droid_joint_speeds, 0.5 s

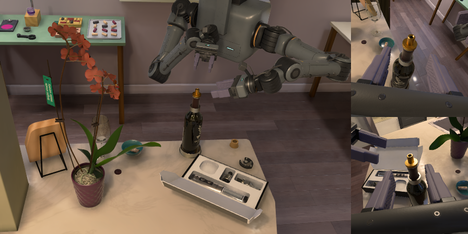R joints 42 -2 -50 134 -38 -103 -108, 417 91 369, 89 36 -28, 37 -93 0, 50. L joints 103 73 -90 108 -40 43 -105, 508 212 356, 19 -88 -44, -98 -21 0, 60. Torso joints 474. Base. Camera 1656 711 1150, -69 -40 -60, -55 83 7

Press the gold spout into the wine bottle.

done
